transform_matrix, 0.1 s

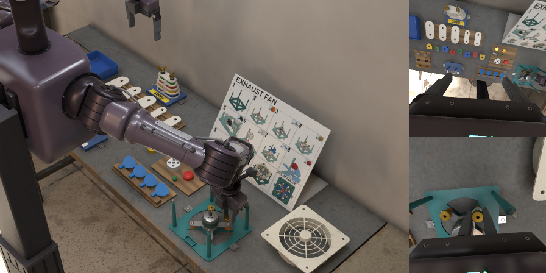R 375 -372 55, 0 1 -100, -8 -100 -1, 22. L 511 114 467, 0 0 -100, 0 -100 0, 110. Base. Camera -576 -1173 1452, 55 52 -65, 68 -73 -1
right matrix: 0.997 -0.083 0.000 0.375 -0.083 -0.997 0.008 -0.372 0.000 -0.008 -1.000 0.055; gripper: 0.022
left matrix: 1.000 -0.001 -0.001 0.511 -0.001 -1.000 0.002 0.114 -0.001 -0.002 -1.000 0.467; gripper: 0.110
base: 0.000 0.000 0.000

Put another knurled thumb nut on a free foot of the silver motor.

right matrix: 0.997 -0.083 0.001 0.375 -0.083 -0.997 0.008 -0.372 0.001 -0.008 -1.000 0.055; gripper: 0.010
left matrix: 1.000 -0.001 -0.001 0.510 -0.001 -1.000 0.001 0.114 -0.001 -0.001 -1.000 0.467
